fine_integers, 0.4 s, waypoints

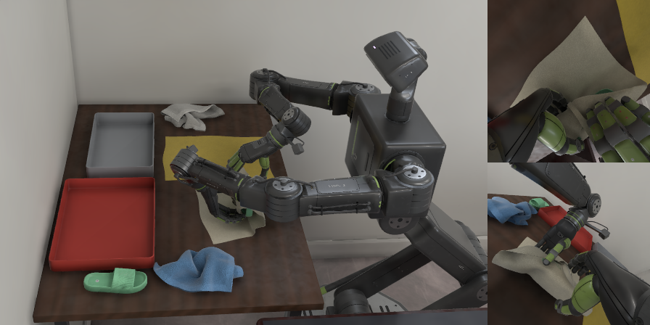R 408 -48 887, 15 1 -99, 98 11 15, 65, tips 15 7 125, 21 87 125, 4 87 125, -13 88 121, -28 90 109. L 424 16 855, -97 0 -24, -24 0 97, 61, tips 16 -3 124, 21 -79 125, 4 -78 126, -13 -70 122, -27 -74 109. Base. Camera 640 1390 1935, -12 -82 -56, -99 11 6
40768,-4752,88668,20263,22611,1674,6478,1503,744,12451,2118,8724,12534,379,8720,12509,-1252,8771,12138,-2750,8960,10877,42360,1639,85497,13853,-13848,-10777,6104,1591,-276,12430,2061,-7928,12545,422,-7832,12576,-1266,-7043,12175,-2739,-7392,10926,0,0,0

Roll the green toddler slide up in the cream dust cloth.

40767,-4719,86751,20253,22621,1689,4608,1556,1810,12402,2118,8097,12538,379,8326,12510,-1250,7966,12139,-2744,8168,10939,42359,1634,85503,13851,-13845,-10780,4624,1574,-1616,12434,2039,-7403,12501,454,-7125,12414,-1265,-7145,12175,-2707,-7422,10920,-14,0,1
